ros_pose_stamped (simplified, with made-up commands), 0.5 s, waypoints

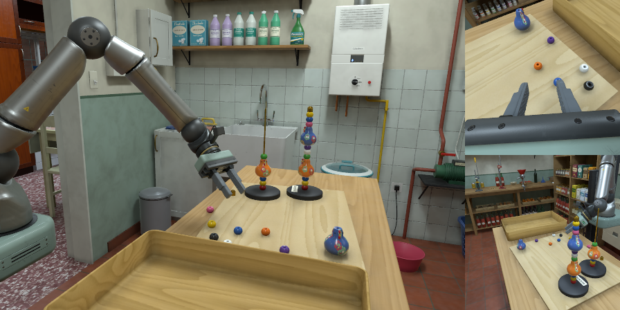R 311 -528 108, -33 -69 -64, -90 43 0, 44. Camera -515 -803 406, 92 32 -22, 33 -94 2
pose: {position: {x: 0.3110, y: -0.5277, z: 0.1079}, orientation: {x: 0.482, y: -0.766, z: 0.226, w: 0.359}}
gripper: {position: 0.0436}

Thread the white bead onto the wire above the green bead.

pose: {position: {x: 0.1921, y: -0.5440, z: 0.0716}, orientation: {x: 0.367, y: -0.828, z: 0.175, w: 0.386}}
